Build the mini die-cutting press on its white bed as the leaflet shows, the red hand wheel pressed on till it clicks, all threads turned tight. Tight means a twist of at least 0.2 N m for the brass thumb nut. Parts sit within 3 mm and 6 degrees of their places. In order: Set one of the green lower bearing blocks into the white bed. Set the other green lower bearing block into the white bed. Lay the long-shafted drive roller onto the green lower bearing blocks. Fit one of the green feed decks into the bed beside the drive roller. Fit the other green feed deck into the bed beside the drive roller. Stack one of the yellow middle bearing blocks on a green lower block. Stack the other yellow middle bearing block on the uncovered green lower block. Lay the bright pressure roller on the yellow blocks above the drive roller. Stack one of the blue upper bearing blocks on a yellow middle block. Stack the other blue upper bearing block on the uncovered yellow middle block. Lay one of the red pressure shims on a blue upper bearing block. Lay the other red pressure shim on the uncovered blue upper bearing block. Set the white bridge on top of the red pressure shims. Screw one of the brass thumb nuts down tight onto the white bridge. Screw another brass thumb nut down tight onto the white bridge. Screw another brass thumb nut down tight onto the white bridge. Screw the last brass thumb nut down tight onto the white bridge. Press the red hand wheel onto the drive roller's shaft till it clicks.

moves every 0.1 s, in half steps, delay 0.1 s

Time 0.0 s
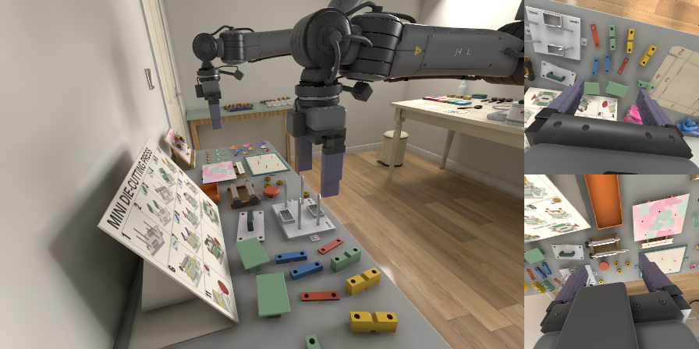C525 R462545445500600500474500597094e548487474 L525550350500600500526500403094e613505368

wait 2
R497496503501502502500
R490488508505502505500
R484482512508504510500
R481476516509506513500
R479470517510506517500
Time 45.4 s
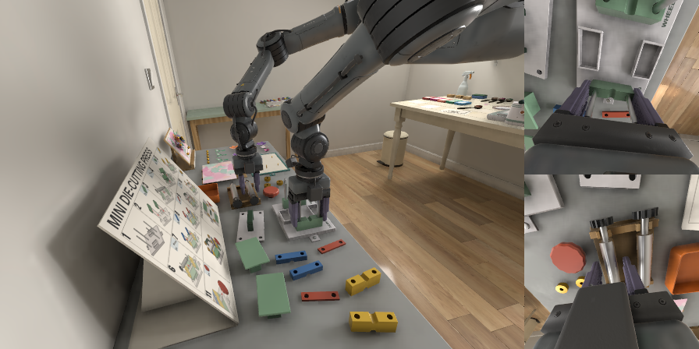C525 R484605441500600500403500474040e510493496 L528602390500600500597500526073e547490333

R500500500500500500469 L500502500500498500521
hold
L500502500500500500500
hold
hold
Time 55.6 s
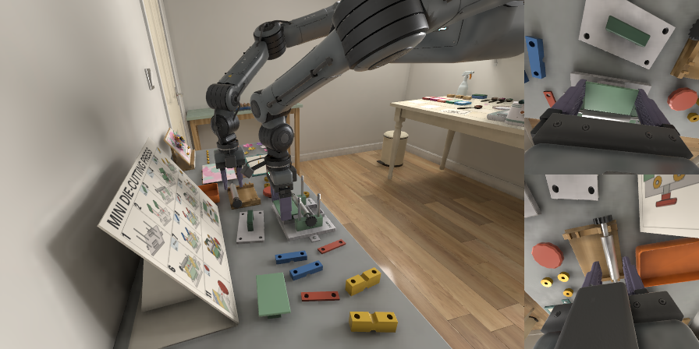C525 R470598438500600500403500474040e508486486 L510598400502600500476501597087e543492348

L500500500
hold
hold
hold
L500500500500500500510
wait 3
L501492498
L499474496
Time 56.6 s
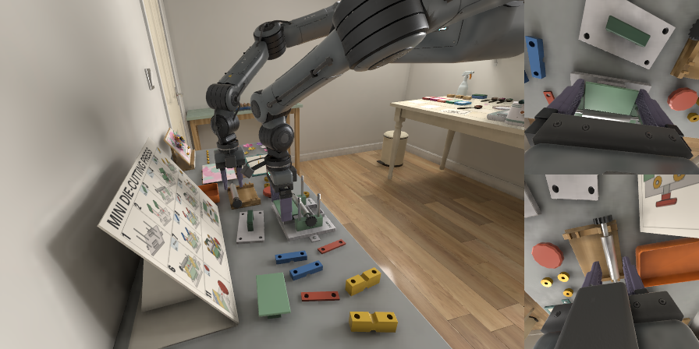C525 R470598438500600500403500474040e508486486 L510598400502600500476501597094e543492348

L496458478500502500500
L495450441500504500500
L496458410500506500500
L494476393500506500500
L495494389500506500500
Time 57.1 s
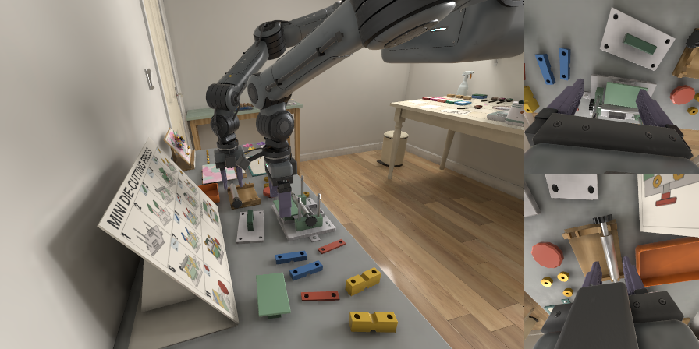C525 R470598438500600500403500474040e508486486 L509588388502600500479501598094e545485336

L496506387499506502500
L496512385499508502500
L494514384502508501500e536488444
L494514386502506501500
L495514389499506502500
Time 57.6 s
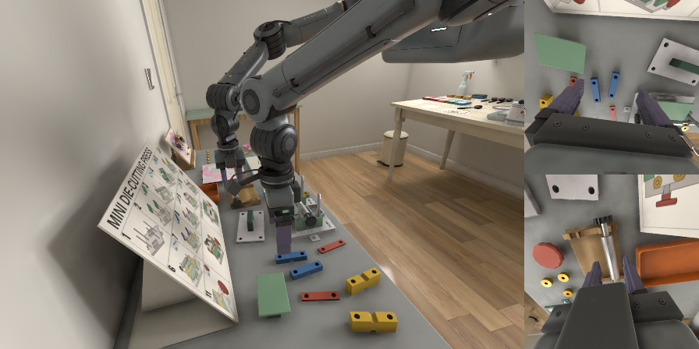C525 R470598438500600500403500474040e508486486 L507589357501600500485500599094e555481317

L495518403
L497520429
L498516460
L500508484
hold
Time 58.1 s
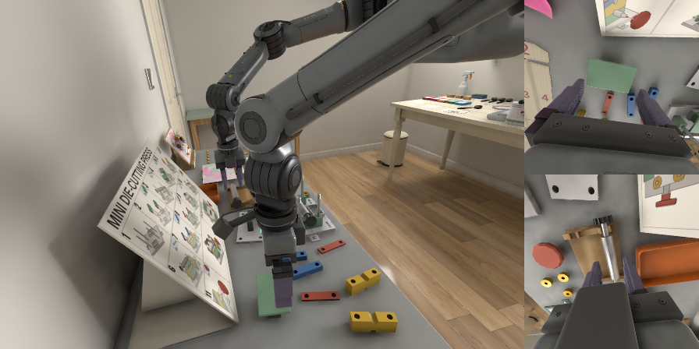C525 R470598438500600500403500474040e508486486 L506594334500600500488500599094e562482309

hold
hold
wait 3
L498518499500502500500
L496534499
L498534499500502500500
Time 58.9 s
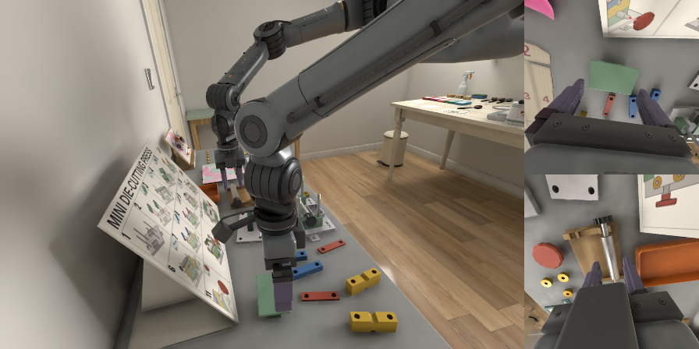C525 R470598438500600500403500474040e508486486 L506595333500600500489500599094e561483310

L501526498
L501516498
hold
hold
hold
hold
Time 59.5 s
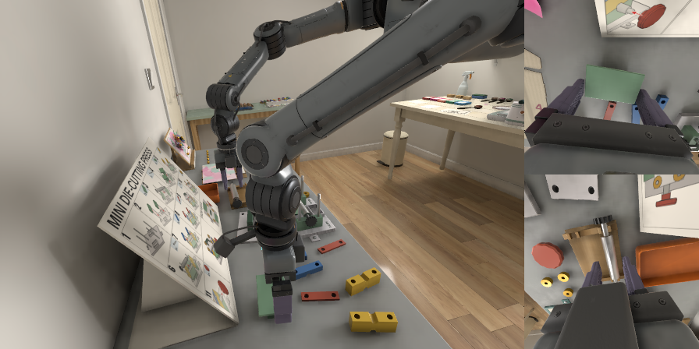C525 R470598438500600500403500474040e508486486 L506602333500600500490500599094e560486312

L500500500500500500482
hold
hold
hold
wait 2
L499488502
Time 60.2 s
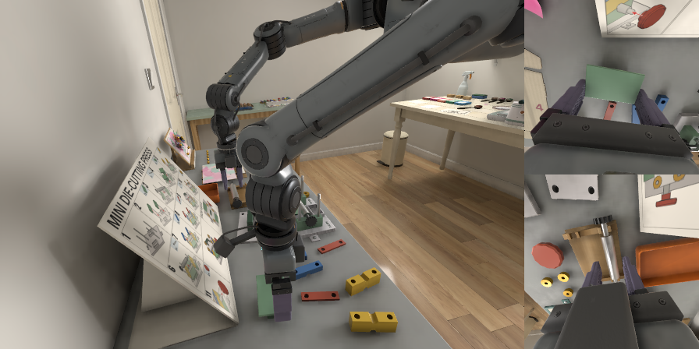C525 R470598438500600500403500474040e508486486 L506602333500600500490500599087e560486312

L499468502
L501440504
L506412510501496498500e512442478
L511398522501494498500
L515398537500494500500
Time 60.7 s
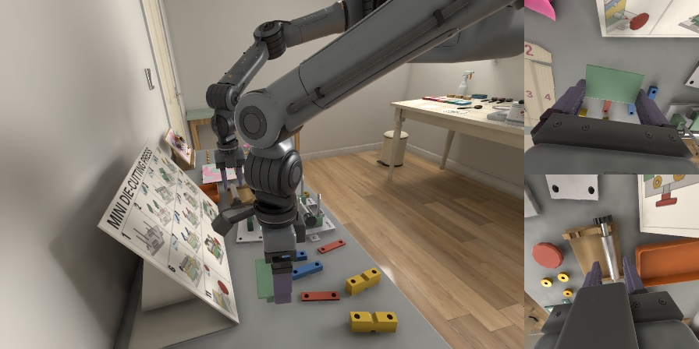C525 R470598438500600500403500474040e508486486 L507589335500600500488500599087e562478308

L524410556500494500500
L531424571501492498500
L537442585501492498500
L540458596501492498500
L543474601501492498500e471486531
